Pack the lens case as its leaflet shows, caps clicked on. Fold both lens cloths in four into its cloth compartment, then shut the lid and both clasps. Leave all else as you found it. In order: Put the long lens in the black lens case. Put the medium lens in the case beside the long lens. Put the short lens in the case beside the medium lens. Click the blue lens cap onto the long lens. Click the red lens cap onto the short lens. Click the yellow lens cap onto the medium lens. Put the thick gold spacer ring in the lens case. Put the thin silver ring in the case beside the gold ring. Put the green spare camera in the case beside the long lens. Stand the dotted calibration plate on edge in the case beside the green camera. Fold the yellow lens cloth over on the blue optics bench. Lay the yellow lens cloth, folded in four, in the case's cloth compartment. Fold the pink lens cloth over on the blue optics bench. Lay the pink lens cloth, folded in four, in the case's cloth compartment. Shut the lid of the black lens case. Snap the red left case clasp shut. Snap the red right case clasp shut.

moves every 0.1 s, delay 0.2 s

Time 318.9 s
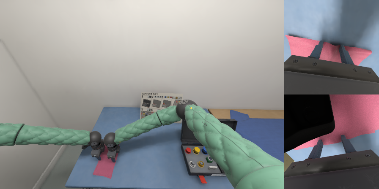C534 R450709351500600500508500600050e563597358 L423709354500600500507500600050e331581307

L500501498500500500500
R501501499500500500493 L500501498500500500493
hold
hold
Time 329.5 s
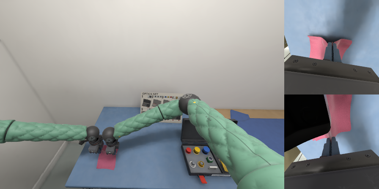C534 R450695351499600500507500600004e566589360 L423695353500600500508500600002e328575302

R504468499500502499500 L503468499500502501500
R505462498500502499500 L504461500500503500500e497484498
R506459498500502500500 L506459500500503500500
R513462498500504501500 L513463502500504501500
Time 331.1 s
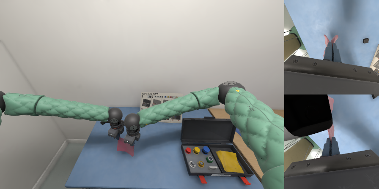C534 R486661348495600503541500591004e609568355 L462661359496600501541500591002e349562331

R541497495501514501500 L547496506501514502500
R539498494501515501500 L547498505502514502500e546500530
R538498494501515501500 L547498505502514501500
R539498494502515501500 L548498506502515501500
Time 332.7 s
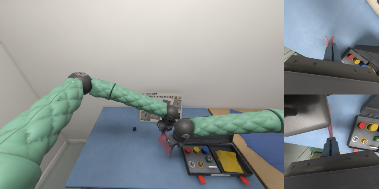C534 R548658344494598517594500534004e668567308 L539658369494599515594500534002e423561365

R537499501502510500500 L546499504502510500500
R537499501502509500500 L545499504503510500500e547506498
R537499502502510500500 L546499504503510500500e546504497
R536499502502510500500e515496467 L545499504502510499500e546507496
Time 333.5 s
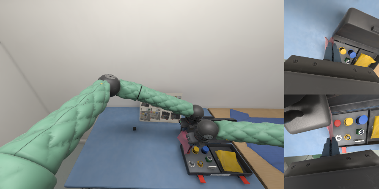C534 R578659346498597523600500507004e684565278 L577659373499598520600500507002e457563365

R512498500501504499500 L516498501501504499500
R505498499 L507498500
hold
hold
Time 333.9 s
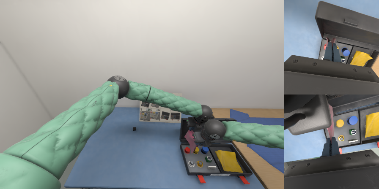C534 R587659348500597524600500498004e687564271 L588659375500598522600500498002e466565363

L498498500501500500500
hold
hold
hold
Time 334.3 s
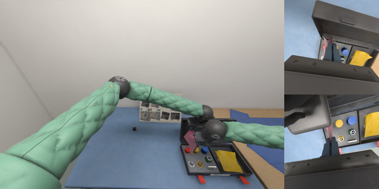C534 R588659347501597524600500498004e687564270 L589659375501598522600500498002e468565363

hold
hold
hold
hold
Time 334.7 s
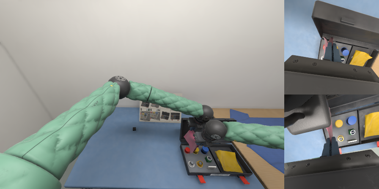C534 R588659347501597524600500498004e687564270 L588659375500597522600500498002e468565363

hold
hold
hold
hold
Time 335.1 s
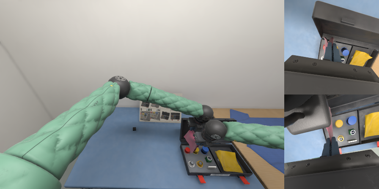C534 R588659347501597524600500498004e687564270 L588659375500597522600500498002e468565363

hold
B500498500
B499494500
B498489500
B498485500
B497481500
L500499499 B496477500
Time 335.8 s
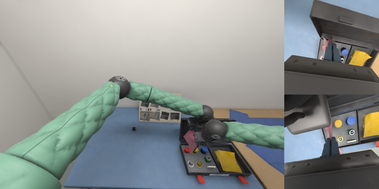C534 R589659347501597524600499498004e689564269 L589659374501597522600500498002e469565363

B496473500
B496469500
B495466500
B494463500
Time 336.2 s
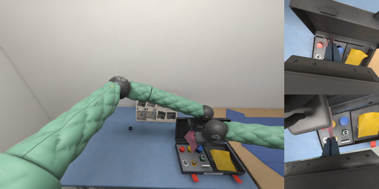C534 R589659347501597524600500498004e688564270 L589659374500597522600500498002e469565363

B494461500
B494458500
B494457500
B493454499
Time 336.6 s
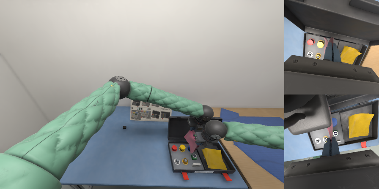C534 R589659347501597524600500498004e688564270 L589659374500597522600500498002e468565363

R499499499 B493454499
B493454500
B493453500
B493453500
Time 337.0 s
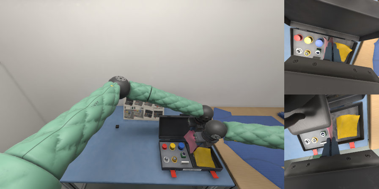C534 R588659347501597524600500498004e687564270 L589659375500597522600500498002e468565363

B493454500
B494455500
B494456499
B494459499
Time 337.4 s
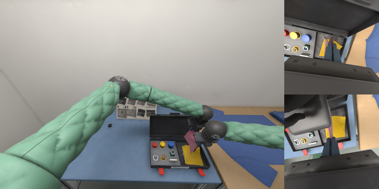C534 R588659347501597524600500498004e687564270 L588659375500597522600500498002e467565363

B494461500
B495464500
B495467500
B495471500
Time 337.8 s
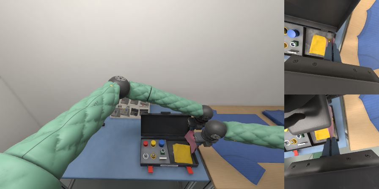C534 R588659347501597524600500498004e686564270 L588659375500597522600500498002e467565363

B496475500
B497478500
B498482500
B498486500
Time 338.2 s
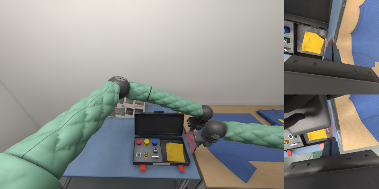C534 R588659347501597524600500498004e686564271 L588659375500597522600500498002e467565363

B498491500
hold
hold
hold
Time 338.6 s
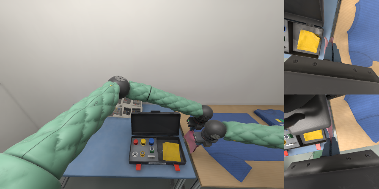C534 R587659347501597524600500498004e686564270 L588659375500597522600500498002e466565363

hold
hold
hold
hold
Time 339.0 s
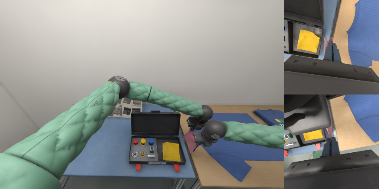C534 R588659348501597524600500498004e688564270 L588659375501597522600500498002e468565363

hold
hold
L498498499
hold
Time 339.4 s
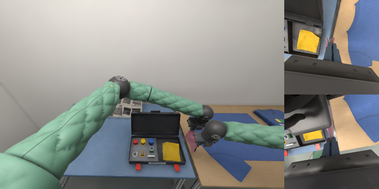C534 R588659347501597524600500498004e687564270 L588659375500597522600500498002e467565363

hold
hold
hold
hold
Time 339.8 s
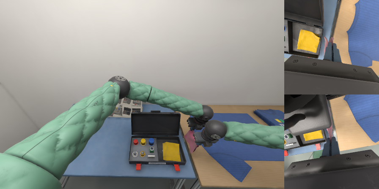C534 R588659347501597524600500498004e687564270 L589659374500597522600500498002e468565363

hold
hold
hold
hold
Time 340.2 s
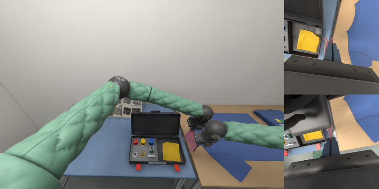C534 R588659347501597524600500498004e687564270 L588659374500597522600500498002e468565363

hold
R500504499 L500504499
R500509499 L501509499
R501516499501500500500 L501517499501500500500
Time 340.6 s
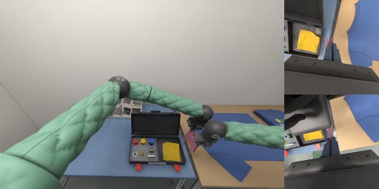C534 R588659347501597524600500498004e687564270 L589659374500597522600500498002e468565363

R502521499 L502521500
R502526499501500500500 L501526499501500499500
R500528499 L501527500
R498526499 L499526500501500500500e510518495
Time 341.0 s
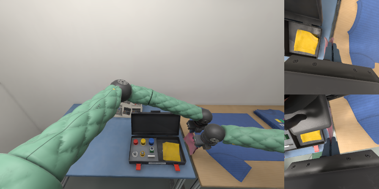C534 R589667348501597525600500498004e687566271 L590667375500597523600500498002e469569362

R497522499e495506513 L498523499
R498515499e496504510 L497515499
R498510499 L497509500
L498504499
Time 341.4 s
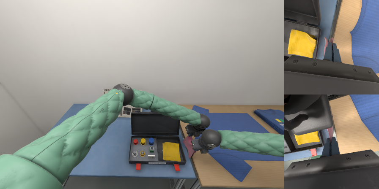C534 R589677348501597525600500498004e685570274 L589678375500597524600500498002e472575361

hold
R499498499
hold
hold
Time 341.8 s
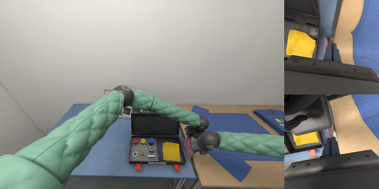C534 R589680348501597526600500498004e685571275 L589680375500597524600500498002e472576361

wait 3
R496498498 L496499499
R492499498 L492499499
R488500499 L488500500
R484500499 L484500500
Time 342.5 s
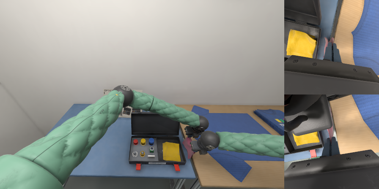C534 R588680348501597526600500498004e685571276 L588680375500597524600500498002e471576361

R481500499 L482501499
R480501499 L480501499
R480502499 L480502500
R480503498 L480502499
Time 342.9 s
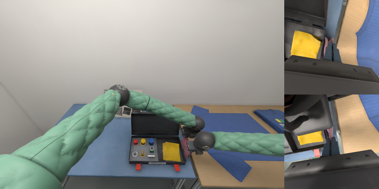C534 R582680348501597526600500498004e682573281 L582681375500597524600500498002e466576362

R481503498 L480503499
R481503499e489505520 L481504499
R481505499 L482505500501500499500
R481506499500500499500 L482506500
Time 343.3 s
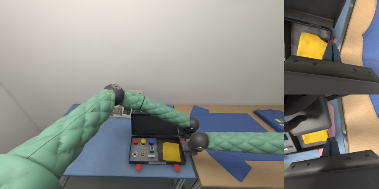C534 R574682348501597526600500498004e679576288 L575682375500597524600500498002e459576363

R481508498500500498500 L481507499500500498500
R482507499500500498500 L481507500500500498500e487505501
R482508499500500497500 L482508500500500497500
R483508499500500497500 L483509500500500497500
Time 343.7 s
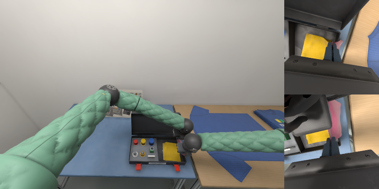C534 R567686348502597526600498498004e674579296 L568686375502597524600498498002e453578364

R483509499500500496500 L483510499500500496500
R483510499500500495500 L483509499500500496500
R483510499500500495500 L483509500500500495500
R483509499500500495500e479509524 L484510500500500495500
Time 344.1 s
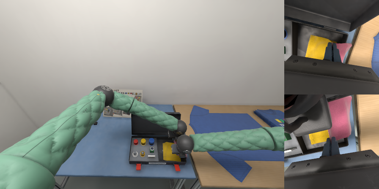C534 R561690348507596525600493498004e668584304 L561690375507597524600493498002e445579364

R483509499500500495500 L483510499500500495500
R483509499500500494500 L483510499500500495500
R483510498500500494500 L483510499500500494500
R483509499500500494500 L483509500500500493500
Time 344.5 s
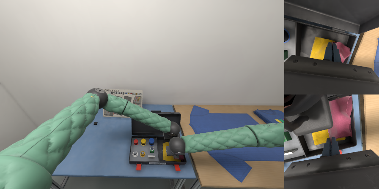C534 R554694348514596525599486498004e660588313 L555694375513596524599487498002e436583364

R483509499500500494500 L483509500500501493500
R483509499500500493500 L482509500500500493500
R484507499500500494500 L484507499501500494500
R486506499500500495500 L487506499501500495500
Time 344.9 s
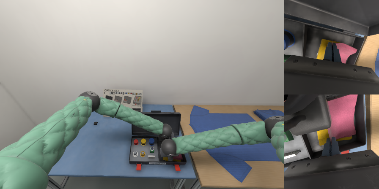C534 R548699348522594525597478498004e650594322 L549699375522595523597478498002e426587362

R490504498500500496500 L491504499500500496500
R494503498500500497500 L494503499
R497500499
hold
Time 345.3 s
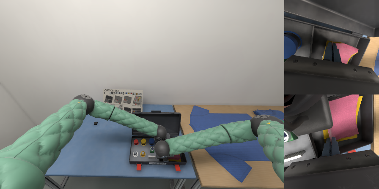C534 R544702348528593525596471498004e642598328 L544701375528593523596471498002e418591360

hold
hold
R499499499500500500519 L498499499500500499520
hold
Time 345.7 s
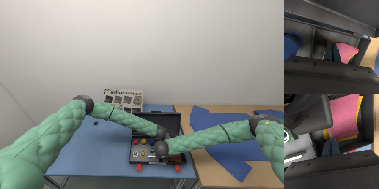C534 R543702348529592525596471498004e641598329 L544702375528593523596471498002e417591360

hold
R499498499
hold
hold
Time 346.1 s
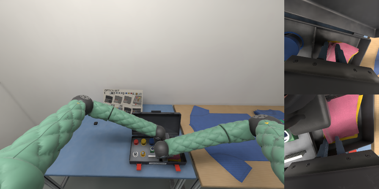C534 R543702348529592525596471498023e641598329 L544702375529593523596470498022e416591360

R497499499500500501500 L497498499501500501500
R492499499500500502500 L492499499501500503500
R489500499500500504500 L489499499500500505500
R487499499501500506500 L487499500500500506500
R488498499501500508500 L488498500500500507500e509490504
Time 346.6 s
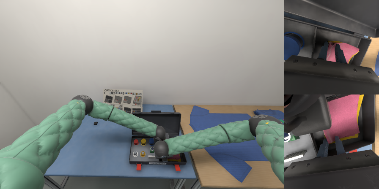C534 R542702348527593525596472498023e641598329 L542702375527593524596472498022e416591360

R490495500500500508500 L489496499500500508500e512487505
R492490500500499507500 L493489499500500507500
R495482499500499506500 L495481499500500506500
R497472498500500505500 L497472498500500506500
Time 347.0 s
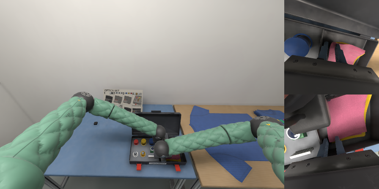C534 R538701348518595525598482497023e643599327 L538702375518595524598482498022e419586361

R499463498500500506500 L499464498500500507500
R500459497500500507500 L501460497499500507500
R503458496498500507500 L502457498497500507500
R502461495496500506500e518476491 L503460498496500506500
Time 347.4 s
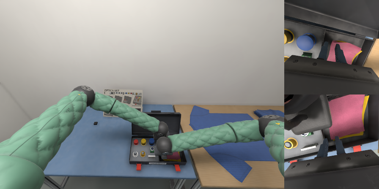C534 R536691348510596525599490498023e648594324 L537692375510597524600490498022e421577363

R502468494496500505500e515479492 L503467498495500505500
R501477495 L502478498496500503500
L500489499
L499496499
